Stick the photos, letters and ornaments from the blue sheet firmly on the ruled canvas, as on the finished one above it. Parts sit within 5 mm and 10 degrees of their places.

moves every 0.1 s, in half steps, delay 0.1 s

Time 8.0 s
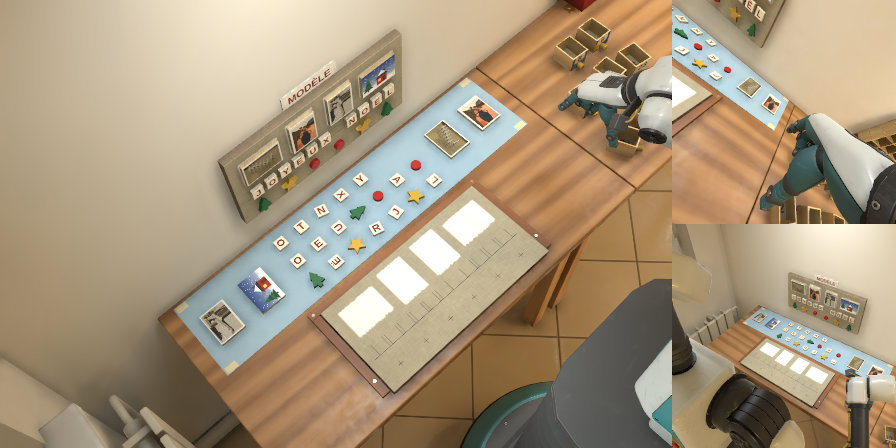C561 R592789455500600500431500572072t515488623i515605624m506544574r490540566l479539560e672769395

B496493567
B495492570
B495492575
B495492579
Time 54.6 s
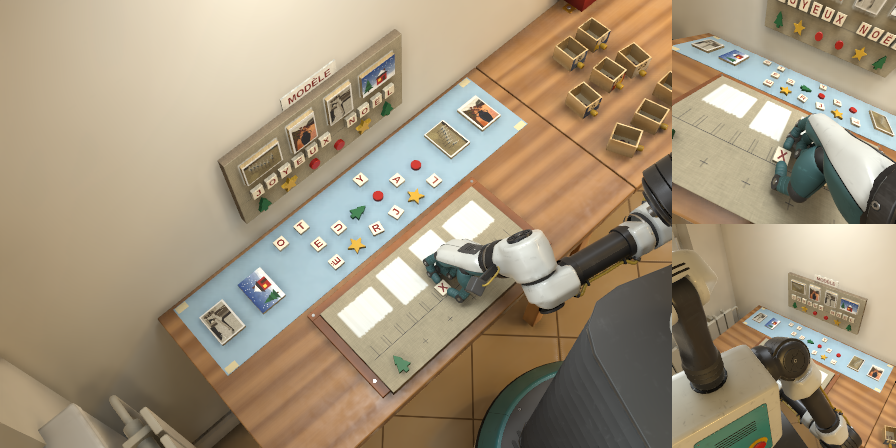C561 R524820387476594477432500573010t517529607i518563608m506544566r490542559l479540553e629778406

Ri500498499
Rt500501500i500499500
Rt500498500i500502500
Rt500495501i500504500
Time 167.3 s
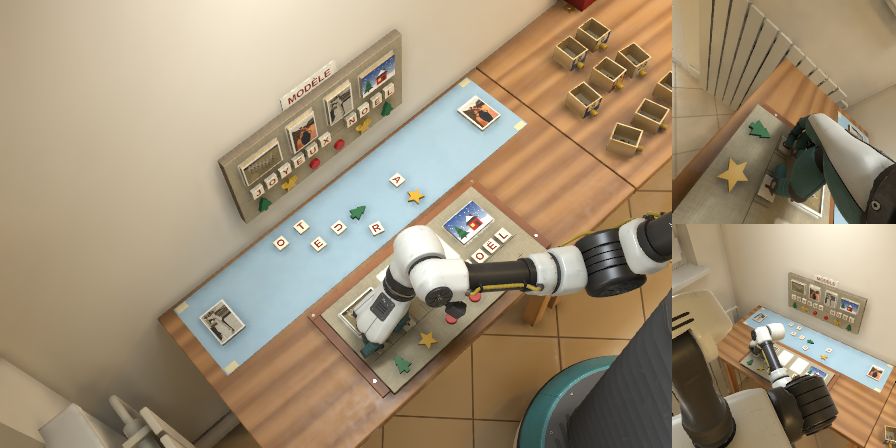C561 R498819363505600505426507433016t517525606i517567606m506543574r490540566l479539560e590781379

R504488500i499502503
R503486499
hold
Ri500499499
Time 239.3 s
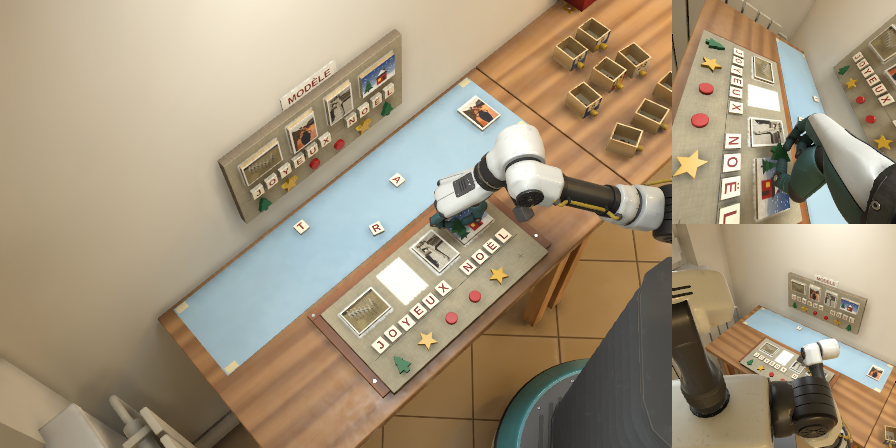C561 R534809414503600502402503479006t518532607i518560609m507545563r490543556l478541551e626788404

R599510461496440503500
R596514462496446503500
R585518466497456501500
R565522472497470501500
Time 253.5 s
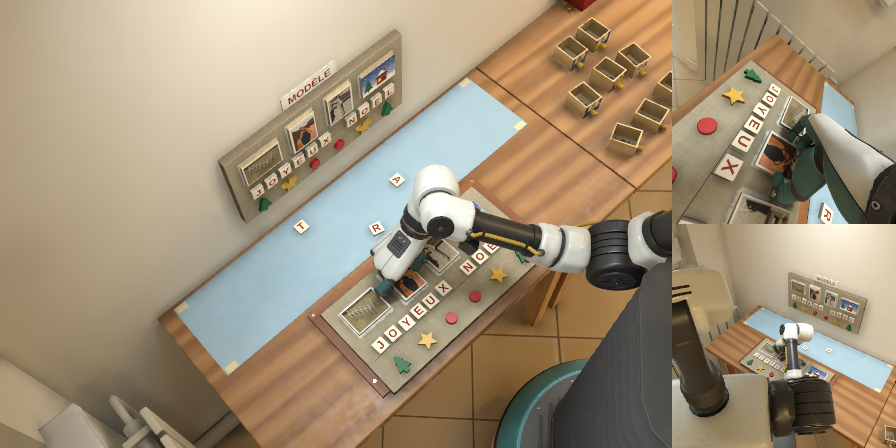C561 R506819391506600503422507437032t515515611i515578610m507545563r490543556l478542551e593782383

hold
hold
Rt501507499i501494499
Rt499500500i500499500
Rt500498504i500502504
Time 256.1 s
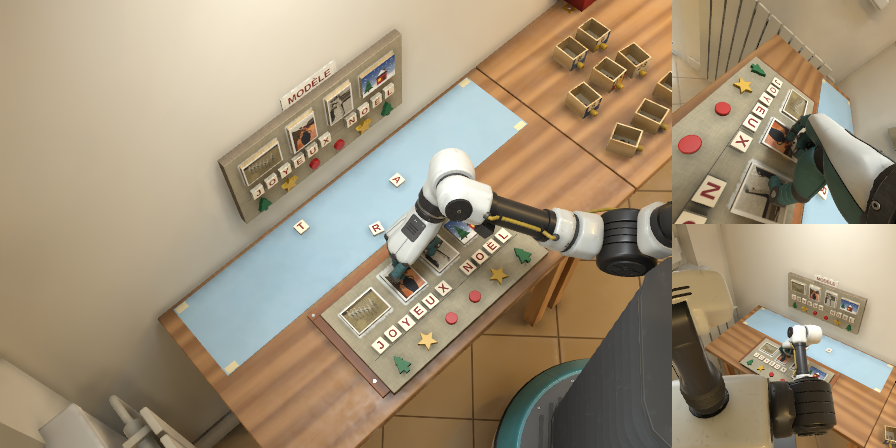C561 R512816398505600503422506437039t516509616i515584616m506544574r490541566l479540559e599784389

R503494499
R503488499
R501486498i500502501
Ri501500500
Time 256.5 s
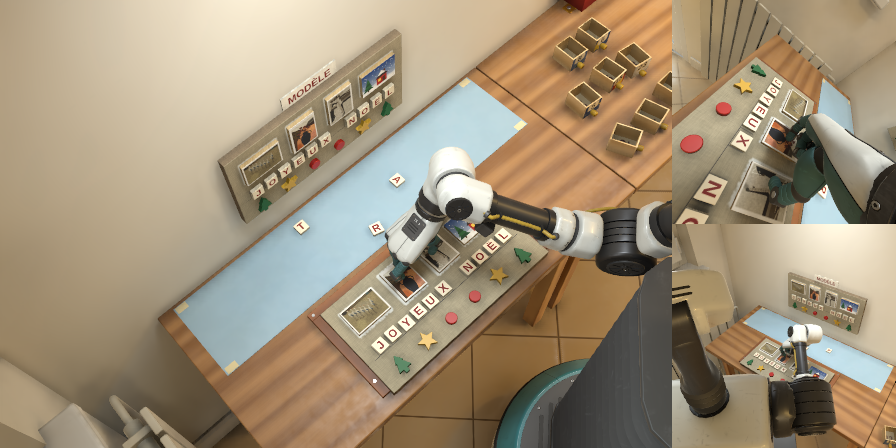C561 R513815398507600503422507437040t515509616i514585618m506544574r490540566l478539560e599784390

hold
Ri500499499
hold
R504494497t500498503i500503505
R512478495t500488509i500517508
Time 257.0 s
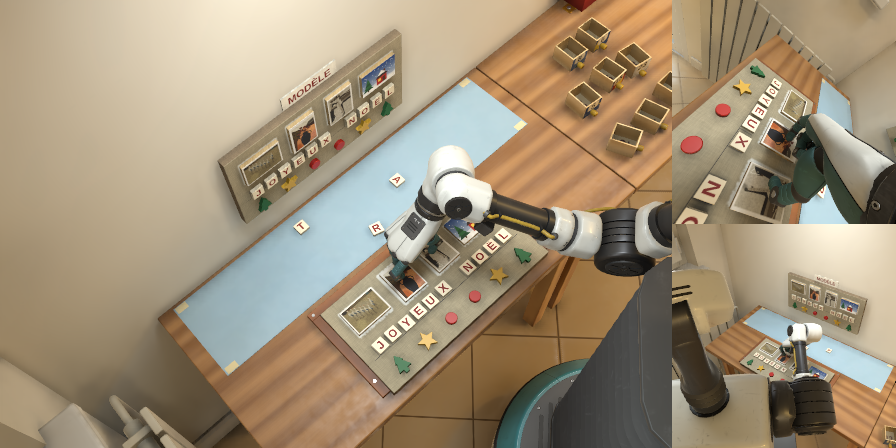C561 R512814398507600503422508437040t516509616i515585617m506544574r490540566l478539560e598784389

R524458493t497481507i500517506
R546438487499500502500t500483503
R567428482498500504500t501492499i501505499
R589424476497500505500t501496499
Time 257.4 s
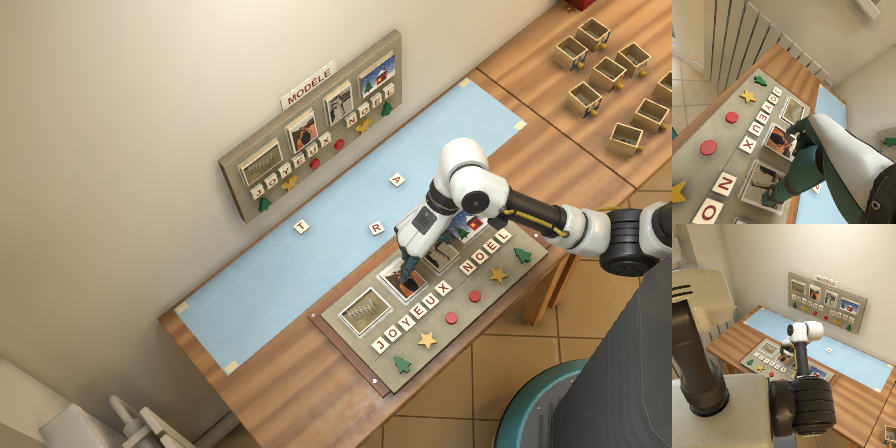C561 R519806396506600503422506437068t515490624i515603625m506544574r490540566l478539560e601785390

R599422474496500507500i500502499
R599432474496498507500
R591446475
R576464478497500501500i500503499
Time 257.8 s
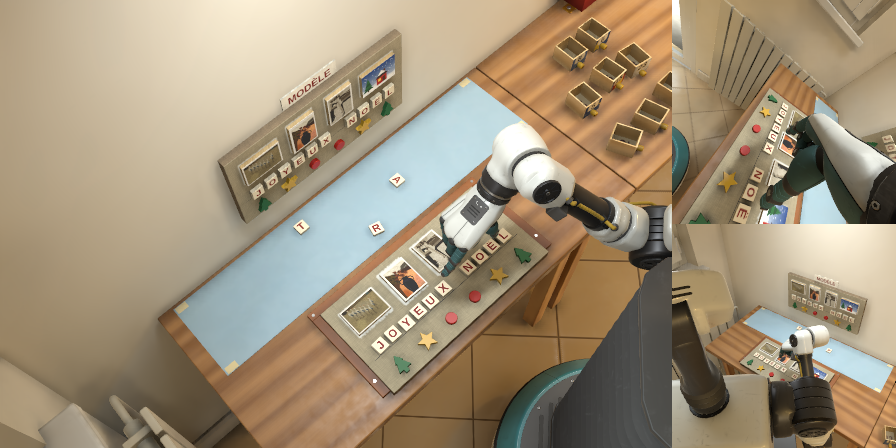C561 R537792392500600501422501437070t515488623i515602625m506544574r490540566l478539560e614789393

R557478483
R531490490498500499500
R512494495
R500498496
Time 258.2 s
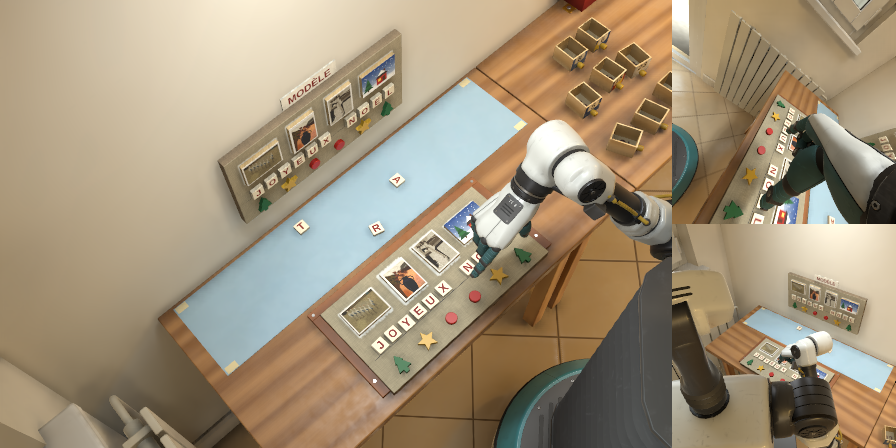C561 R547788389500600500422500437071t515488623i515604624m506544574r490540566l478539560e624789396

hold
hold
hold
hold
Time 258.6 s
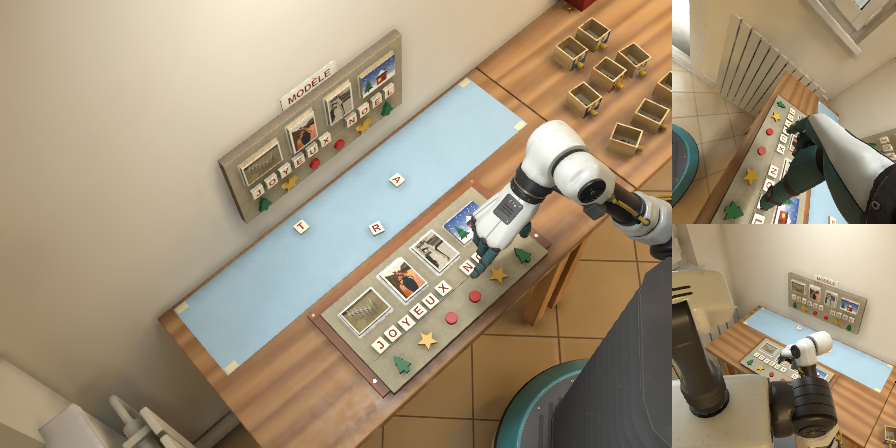C561 R547788389500600500422500437071t515488623i515604624m506544574r490540566l478539560e624789396

hold
hold
hold
hold
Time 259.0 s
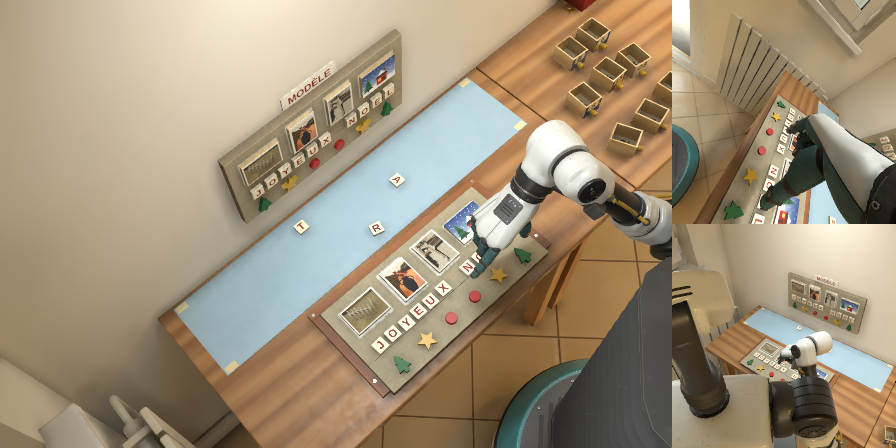C561 R547788389500600500422500437071t515488623i515604624m506544574r490540566l478539560e624789396

hold
hold
hold
hold
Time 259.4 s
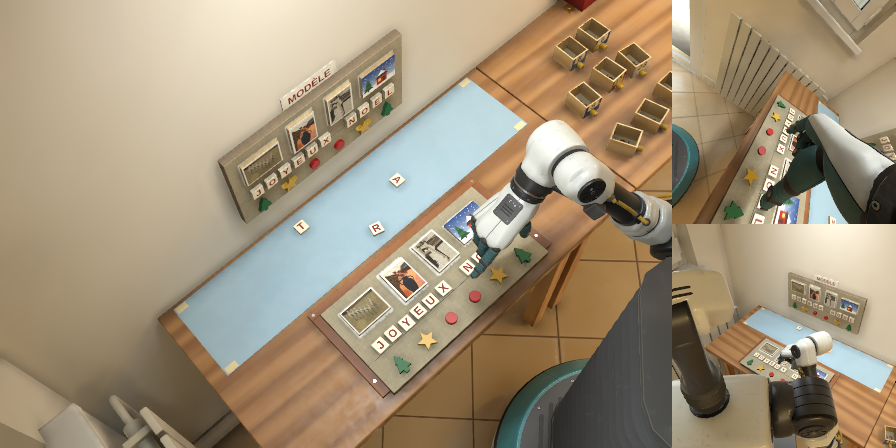C561 R547788389500600500422500437071t515488623i515604624m506544574r490540566l478539560e624789396

done
